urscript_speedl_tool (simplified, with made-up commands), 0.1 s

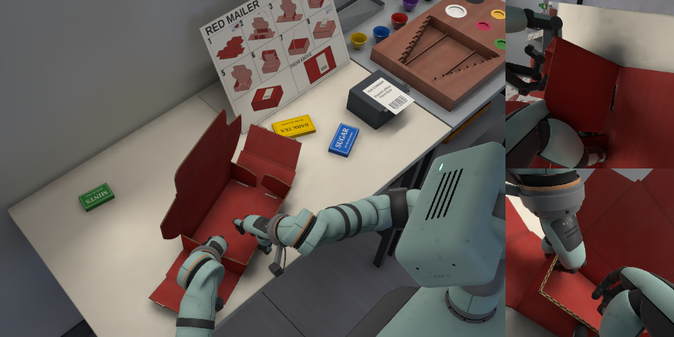R -18 1060 592, -13 99 11, -76 -17 63, 25, tips 13 14 90, 13 65 91, 5 37 63. L -124 1100 583, -45 83 32, -60 -1 -80, 0, tips 12 -28 105, 17 -39 104, 2 -38 103. Base. Camera 1116, -1 80 60, 100 1 0

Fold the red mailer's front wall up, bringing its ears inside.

right: speedl(in_tool([0.002, 0.001, -0.051, -0.07, 0.04, -0.26]), a=5)
right: rq_move(178)
right: set_thumb([0.000, 0.000, 0.000])
right: set_index([0.000, 0.000, 0.000])
right: set_middle([0.000, 0.000, 0.000])
left: speedl(in_tool([-0.004, 0.002, -0.003, -0.01, -0.29, -0.01]), a=5)
left: rq_move(255)
left: set_thumb([0.000, 0.000, 0.000])
left: set_index([0.000, 0.000, 0.000])
left: set_middle([0.000, 0.000, 0.000])
set_base([0.000, 0.000, 0.00])
